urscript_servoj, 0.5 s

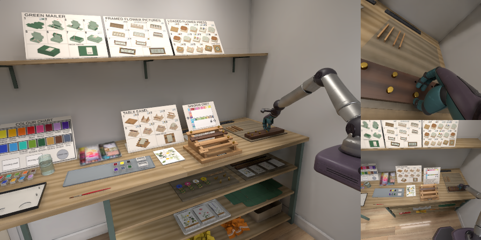R joints 27 57 20 71 -48 21 39, 722 -182 65, 0 -1 -100, 94 -34 0, 24, tips 15 27 125, 24 66 125, 6 67 125, -10 40 66, -21 39 59. Torso joints 690. Base. Camera -350 997 580, 88 -38 -27, -40 -91 -4
servoj([0.4774, 1.0029, 0.3469, 1.2404, -0.8435, 0.3638, 0.6723])
rq_move(190)
set_thumb([0.015, 0.027, 0.125])
set_index([0.024, 0.066, 0.125])
set_middle([0.006, 0.067, 0.125])
set_ring([-0.010, 0.040, 0.066])
set_little([-0.021, 0.039, 0.059])
set_torso([0.690])
set_base([0.000, 0.000, 0.0000])

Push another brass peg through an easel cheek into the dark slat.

servoj([0.4616, 1.0315, 0.3209, 1.2318, -0.8500, 0.3383, 0.6887])
rq_move(198)
set_index([0.024, 0.061, 0.125])
set_middle([0.006, 0.063, 0.125])
set_ring([-0.010, 0.040, 0.065])
